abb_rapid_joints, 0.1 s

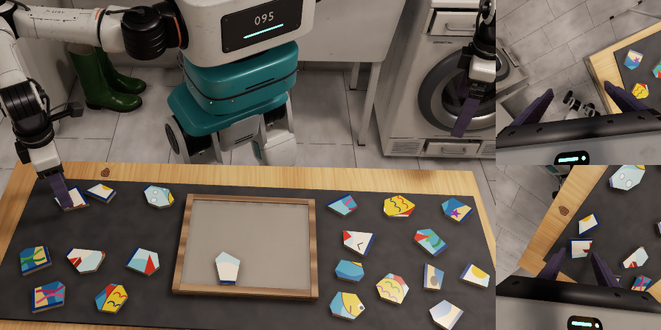R joints 83 126 -79 126 -84 92 -86, 184 -520 53, 0 0 -100, 100 -6 0, 64. L joints 114 58 -103 95 -77 97 78, 468 332 128, 0 0 -100, 66 -75 0, 128. Torso joints 357. Base. Camera 956 -490 916, -56 31 -76, 49 87 0
T_ROB_R: MoveAbsJ [83.3,126.2,-79.3,126.3,-83.8,91.8,-86.3], vmax, fine, tool0;
T_ROB_R: g_MoveTo 64.2;
T_ROB_L: MoveAbsJ [114.0,57.8,-102.6,94.9,-76.8,96.8,78.2], vmax, fine, tool0;
T_ROB_L: g_MoveTo 128.0;
Set_torso [356.9];
Set_base [0.0,0.0,0.0];

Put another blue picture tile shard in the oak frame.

T_ROB_R: MoveAbsJ [82.7,126.1,-82.2,126.4,-85.5,88.9,-86.3], vmax, fine, tool0;
